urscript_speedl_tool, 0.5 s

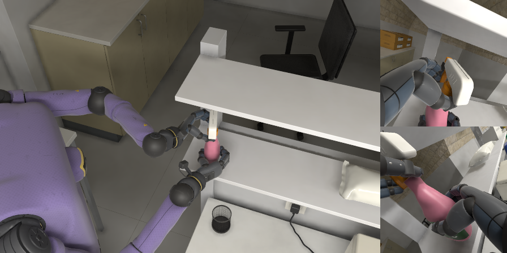R 51 1051 869, -1 16 99, 100 0 1, 45, tips 17 11 106, 26 71 107, 7 71 107. L 45 949 876, 89 45 7, 0 15 -99, 57, tips 17 -6 106, 26 -78 107, 7 -78 107. Camera 1143, -1 73 68, 100 2 0

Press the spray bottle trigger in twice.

speedl(in_tool([0.000, 0.000, 0.000, 0.00, 0.00, 0.00]), a=5) # right
rq_move(164) # right
set_thumb([0.000, 0.000, 0.000]) # right
set_index([0.000, 0.000, 0.000]) # right
set_middle([0.000, 0.000, 0.000]) # right
speedl(in_tool([0.000, 0.000, 0.000, 0.00, 0.00, 0.00]), a=5) # left
rq_move(155) # left
set_thumb([0.001, -0.024, -0.010]) # left
set_index([0.000, 0.024, -0.007]) # left
set_middle([0.000, 0.020, -0.004]) # left
